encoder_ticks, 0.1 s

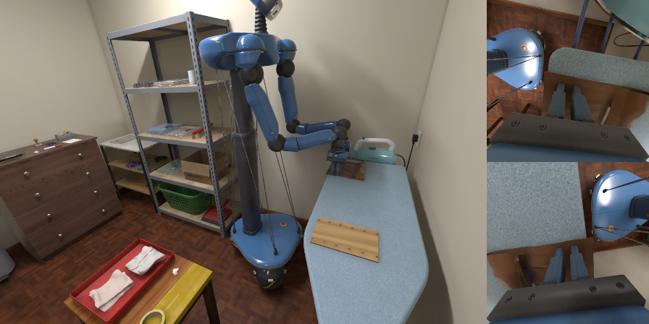R joints -29 12 90 0 -101 -63, 457 -10 892, 1 0 -100, -100 -2 -1, 16. L joints -10 4 100 0 -104 -79, 454 152 892, 1 0 -100, 100 2 1, 16. Torso joints 770. Base. Camera 617 -1171 1476, -50 76 -41, 85 52 -8
1722,2181,3075,2048,894,1335,16,1937,2090,3190,2045,869,1148,16,770,0,0,2048

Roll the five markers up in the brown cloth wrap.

1719,2172,3080,2050,893,1338,16,1934,2081,3196,2045,867,1150,16,770,0,0,2048
